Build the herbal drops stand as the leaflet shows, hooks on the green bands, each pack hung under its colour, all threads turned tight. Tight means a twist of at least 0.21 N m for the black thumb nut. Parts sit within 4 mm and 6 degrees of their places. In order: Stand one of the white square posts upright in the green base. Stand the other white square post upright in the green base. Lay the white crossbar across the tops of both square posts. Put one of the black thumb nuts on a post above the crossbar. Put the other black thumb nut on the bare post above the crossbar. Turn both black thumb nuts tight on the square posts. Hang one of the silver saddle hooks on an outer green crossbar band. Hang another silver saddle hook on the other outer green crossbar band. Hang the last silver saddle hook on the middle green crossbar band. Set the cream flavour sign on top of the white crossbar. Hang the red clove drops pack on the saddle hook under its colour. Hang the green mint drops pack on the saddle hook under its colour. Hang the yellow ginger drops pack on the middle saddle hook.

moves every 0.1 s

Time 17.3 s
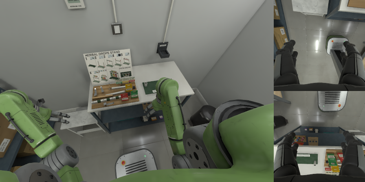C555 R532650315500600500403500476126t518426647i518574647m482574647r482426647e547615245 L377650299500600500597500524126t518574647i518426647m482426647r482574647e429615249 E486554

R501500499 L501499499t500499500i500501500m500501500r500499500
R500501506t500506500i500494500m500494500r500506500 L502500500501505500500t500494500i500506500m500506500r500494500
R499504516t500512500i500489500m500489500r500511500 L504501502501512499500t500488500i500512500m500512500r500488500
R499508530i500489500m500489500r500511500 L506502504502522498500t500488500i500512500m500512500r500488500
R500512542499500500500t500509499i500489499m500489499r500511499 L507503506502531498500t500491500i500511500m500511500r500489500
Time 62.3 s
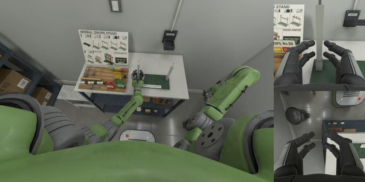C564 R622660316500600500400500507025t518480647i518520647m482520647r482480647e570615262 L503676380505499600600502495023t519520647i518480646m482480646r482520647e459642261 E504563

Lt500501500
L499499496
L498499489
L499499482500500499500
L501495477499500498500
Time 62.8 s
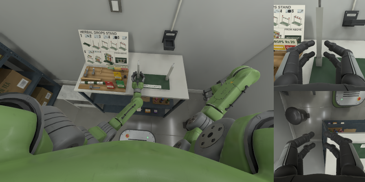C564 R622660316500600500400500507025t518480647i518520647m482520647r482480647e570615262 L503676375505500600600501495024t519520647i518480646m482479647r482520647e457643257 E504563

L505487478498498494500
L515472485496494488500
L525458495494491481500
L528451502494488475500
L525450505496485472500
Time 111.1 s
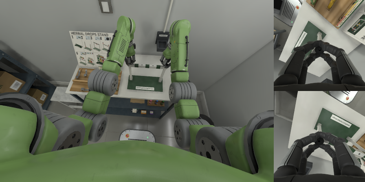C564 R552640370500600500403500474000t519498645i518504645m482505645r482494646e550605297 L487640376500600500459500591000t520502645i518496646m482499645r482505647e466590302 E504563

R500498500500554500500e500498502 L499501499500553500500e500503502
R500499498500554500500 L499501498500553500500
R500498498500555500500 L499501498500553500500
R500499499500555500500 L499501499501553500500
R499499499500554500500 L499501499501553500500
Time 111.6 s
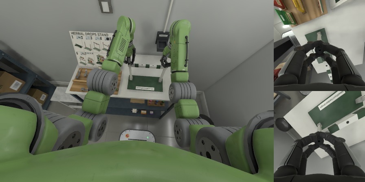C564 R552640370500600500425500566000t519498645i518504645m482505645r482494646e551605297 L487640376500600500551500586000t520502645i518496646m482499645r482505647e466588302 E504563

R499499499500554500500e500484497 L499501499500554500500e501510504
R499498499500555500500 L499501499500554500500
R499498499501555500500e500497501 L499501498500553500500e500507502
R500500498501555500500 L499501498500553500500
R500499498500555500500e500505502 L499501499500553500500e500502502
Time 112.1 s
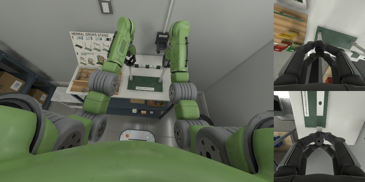C564 R552641370501600500514500599000t519498645i518504645m482505645r482494646e550604297 L487641376500600500600500506000t520502645i518496646m482499645r482505647e466591302 E504563

R500499499500555500500 L500501499501553500500
R499499499500555500500 L500501499501553500500e500501501
R499498499501551500500e500495500 L499501498500550500500e500502501
R500498499501532500500 L499501498500532500500
R500498499501512500500 L499501498500512500500
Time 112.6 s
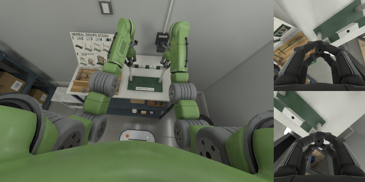C564 R552642370501600500579499561000t519498645i518504645m482505645r482494646e550605296 L487642376500600500576500436000t520502645i518496646m482499645r482505647e466592301 E504563

R500500498500502500500
hold
R499499499 L500501499
L499499499500500500500
hold
hold
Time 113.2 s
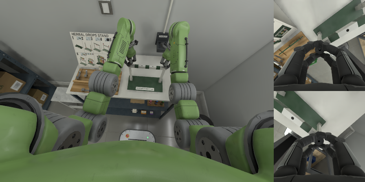C564 R552642370501600500580500560000t519498645i518504645m482505645r482494646e550605296 L487642376500600500576500435000t520502645i518495646m482499645r482505647e466591301 E504563

hold
R500498498500498500500 L500500498500497500500
R500498498500493500500t499508495i500485492m500484491r500518490 L500501498500492500500t499491495i500518490m500516491r500480489
R500498499500475500500t499497499i500499498m500498498r500504497 L500501499500474500500t499503499i500503497m500500498r500496496
R500499499500456500500t499487501i500511501m500510501r500491500 L500501499500456500500t499513501i500490500m500486501r500510499
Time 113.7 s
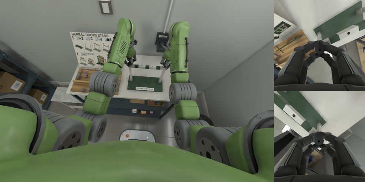C564 R552642370501600500569500572000t519497644i518503645m482505645r482494646e550604296 L487642376500600500586500448000t520503645i518496645m482499645r482505646e466592302 E504563

R499499499500447500500t500484502i500515502m500513502r500489501 L499500499500446500500t499516502i500485502m500483502r500514501
R499498498500445500500t500483503i500516503r500488501 L499499498500445500500t499516502i500482503m500481502r500517502
R499499498500445500500t500489502i500509502 L499499498500445500500t499507501i500486502m500488501r500513501
R500499498500445500500t500498500i500502500m500502500r500498500 L500499498500445500500t500501500i500496500m500497500r500504500
R500499499500445500500t500503500i500499500r500501500 L500498499500445500500t500498500i500502500m500502500r500499500
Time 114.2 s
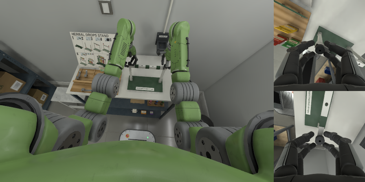C564 R552642369500600500478500598024t519479647i518519647m482517647r482481646e551600295 L487642375500600500590500543025t518520646i518479647m482479646r482521647e466598303 E504563

R500499499500445500500i500498500r500502500 L500499499500445500500t500498500r500496500
R500499499499445500500r500502500 L500499499500445500500t500498500i500503500
R500499498499445500500t500501500m500499500 L500499499500445500500m500502500
R499499498500445500500t500501500i500499500e500495501 L499499499500445500500i500501500e500502503
R500499498500445500500t500501500i500499500 L499499498500445500500t500499500i500502499r500499500
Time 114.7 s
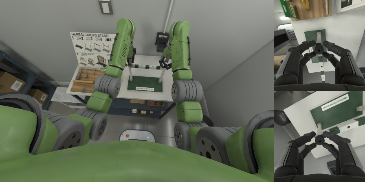C564 R552642369500600500406500534018t519483647i518517647m482516646r482484646e551596294 L487642376500600500513500599018t518517646i518483647m482483646r482517647e467602304 E504563

R499499498500445500500 L500499498500445500500r500499500
R500499499500445500500 L500499499500445500500i500501500
R500499499500445500500 L500499499500445500500
R500499499500445500500 L499499499499445500500
R499499499500445500500 L500499499499445500500
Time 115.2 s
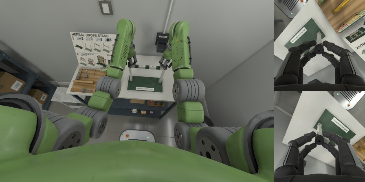C564 R552642369500600500420500439017t519484647i518516647m482516646r482484646e551592293 L487642376500600500424500564016t518516646i518484647m482484646r482516646e467606305 E504563

R499499499501445500500e500502502 L499499498500445500500
R499499498500445500500 L499499498500445500500
R500499498500445500500 L499499498500445500500
R500498499500445500500 L500497499500446500500
R500500498500445500500 L500499498500446500500
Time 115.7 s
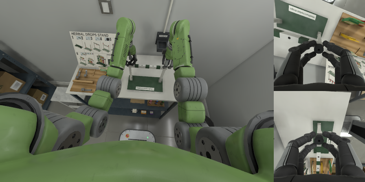C564 R552641369500600500508500400017t519484647i518516647m482516646r482484646e551588293 L487641376500600500404500471016t518516646i518484647m482484646r482516646e467606306 E504563

R500499498500445500500 L500499498500445500500
R500499499501445500500e501513504 L500499498500445500500e499485497
R500499499501445500500e500518504 L499499499500445500500
R499500498500445500500t500503500i500497500m500498500r500502500 L500499499501444499500t500498500i500503500m500502500r500497500
R499500498499445500500t500505500i500494500m500495500r500504500 L499500498500444500500t500496500i500505500m500504500r500495500
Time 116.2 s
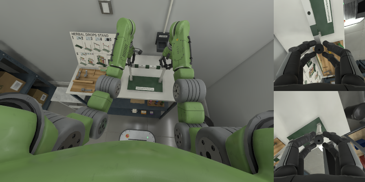C564 R552641369500600500588500452016t519484647i518516647m482516646r482484646e550590293 L487641376500600500473500404015t518516646i518484647m482484646r482516647e467605305 E504563

R499498499500445500500t500505500r500505500 L499497499500445500500t500496500i500506500
R500499499500445500500t500505500i500494500m500495500r500505500e501504502 L499499499500445500500t500496500i500506500m500504500r500495500e500492500
R500499498500453500500t500505500i500494500m500495500r500505500 L500499499500453500500t500496500i500506500m500504500r500495500
R500499498500490500500t500505500i500494500m500495500r500505500 L500499498500490500500t500495500i500506499m500504500r500495500
R500500498500529500500t500505500i500495500m500495500r500505500 L499500497500529500500t500495500m500504500r500495500
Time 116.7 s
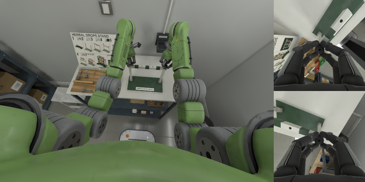C564 R552642369500600500597500524000t519492647i518508647m482509647r482490647e550591293 L487643376500600500545499411001t518509646i518492647m482489646r482509647e467605305 E504563

R500499499501551500500m500495500r500505500 L499499498501551500500t500495500i500504500m500504500r500495500
R500500499501556500500t500504498i500493497m500494498r500505498 L500499499501555500500t500496500i500501499m500504500r500498499
R499500498500556500500t500512495i500483492m500485493r500514493 L500499499500555500500i500501499m500505500r500499499
R500500499500555500500t500518491i500475486m500476487r500522488 L500500499500556500500t500494497i500511495m500508496r500489495
R499499499500555500500t499519490i500474485m500475485r500524486 L499500499500556500500t500489493i500520490m500517491r500480490
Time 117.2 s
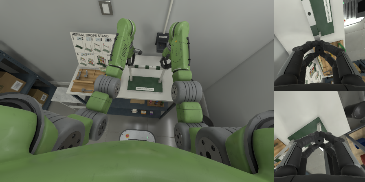C564 R552642370500600500575500434000t519494647i518505647m482506647r482495646e550597294 L487642376500600500452500412000t519505647i518492647m482494647r482508647e467602304 E504563

R499499499500555500500r500523487 L499499499500555500500t500484490i500527485m500522486r500473485
R500499498500556500500i500476486m500478487 L499499499500555500500
R500498498500556500500 L499499498500556500500t499485492m500521488
R500498498500555500500 L499498498501556500500
R499499499501555500500 L500498498501555500500
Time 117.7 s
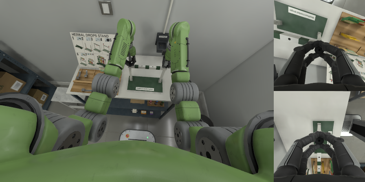C564 R552642369500600500485500401000t519496646i518503646m482503646r482497645e551602295 L487643375500600500400500493000t519502644i518496646m482497644r482503645e466597302 E504563

R500499499501555500500 L500498499500555500500i500523487
R500499498500556500500 L500499499500555500500r500478487
R500499498500556500500 L499499499500555500500
R499499499500555500500 L499498498501555500500
R500499499500555500500 L500498498501556500500e500495501
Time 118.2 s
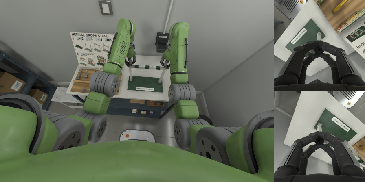C564 R552642369500600500408500460000t519496646i518503646m482503646r482497645e550607297 L487643375500600500440500580000t519502644i518495646m482497644r482504645e466592301 E504563

R500499498500555500500 L500498498500556500500e500499502
R500499498500555500500 L500499499500556500500
R500499498500555500500 L500498499500555500500e500500502
R500499498500556500500 L499498498500555499500
R500499498500556500500 L499499498500555499500e500501502
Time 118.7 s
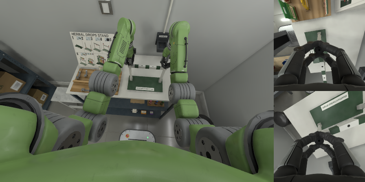C564 R552641369501600500417501556000t519496646i518503646m482504646r482497645e550607297 L487642375500600500536500593000t519502644i518495646m482497644r482504645e466591301 E504563

R499499498501555500500 L499499499501556500500e500502502
R500499498501555500500 L500499499501556500500
R500499498500556500500 L500498498500556500500
R500499499500556500500 L500498498500555500500
R499499499501555500500 L500499498500555500500
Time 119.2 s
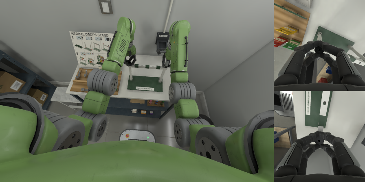C564 R552641369500600500492501600000t519496646i518503646m482504646r482497645e551606297 L487641375500600500596500529000t519502644i518495646m482497644r482504646e466588301 E504563

R499499498501555500500e500490498 L499499499501556499500e501510504
R500499498500556500500e501489498 L499499499501556499500
R500499498500552500500 L499499498500552500500e500502502
R500499498501534500500 L500499498500533500500
L500499498500513500500
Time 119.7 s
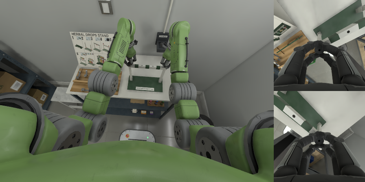C564 R552641369500600500579500562000t519496646i518503646m482504646r482497645e551605297 L487642375500600500578500437000t519502644i518496646m482497644r482504646e466590301 E504563

hold
Lt499493496i500516491m500512494r500484492
Rt499516491
hold
Li500516492
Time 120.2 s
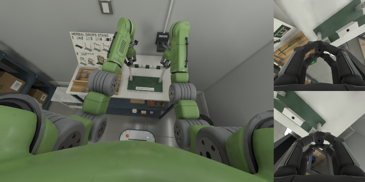C564 R552641369500600500580500561000t519496646i518503646m482504646r482497645e551605296 L487642375500600500576500435000t519502644i518496646m482497644r482504646e466590301 E504563

hold
R500499498 L500498499
hold
L500498498
hold
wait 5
